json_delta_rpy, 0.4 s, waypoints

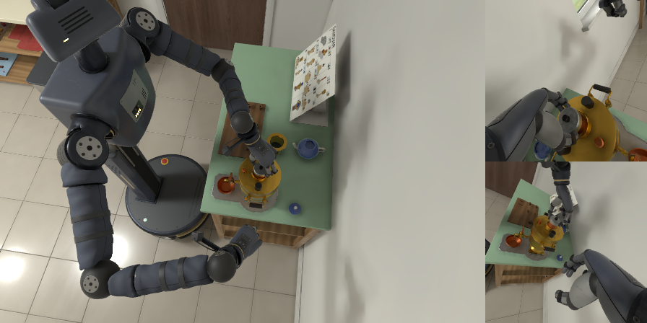R 524 -332 343, 0 0 -100, 46 89 0, 34, tips 15 22 125, 23 71 125, 7 71 126, -10 40 66, -21 39 59. L 539 -49 283, -1 -1 -100, -89 45 0, 48, tips 16 -17 124, 24 -80 126, 6 -80 125, -10 -43 56, -22 -42 50. Base. Camera 542 -484 1313, -7 40 -92, 98 19 1

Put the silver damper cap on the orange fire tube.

{"right": {"position": {"x": 0.0, "y": 0.2, "z": 0.1}, "thumb": {"thumb_x": 0.1, "thumb_y": 0.0, "thumb_z": 0.0}, "index": {"index_x": 0.0, "index_y": 0.1, "index_z": 0.0}, "middle": {"middle_x": 0.0, "middle_y": 0.1, "middle_z": 0.0}, "ring": {"ring_x": -0.1, "ring_y": 0.0, "ring_z": -0.2}, "little": {"little_x": 0.8, "little_y": 0.1, "little_z": -0.7}}, "left": {"position": {"x": 0.6, "y": -0.3, "z": -10.9}, "rotation": {"roll": 0.0, "pitch": -0.1, "yaw": 0.0}, "grip": 0.35, "thumb": {"thumb_x": 1.2, "thumb_y": -14.7, "thumb_z": -2.1}, "index": {"index_x": -0.5, "index_y": 7.3, "index_z": -1.4}, "middle": {"middle_x": -0.2, "middle_y": 8.3, "middle_z": -2.0}, "ring": {"ring_x": -0.2, "ring_y": 0.7, "ring_z": 0.3}, "little": {"little_x": 0.4, "little_y": 0.0, "little_z": -0.1}}}
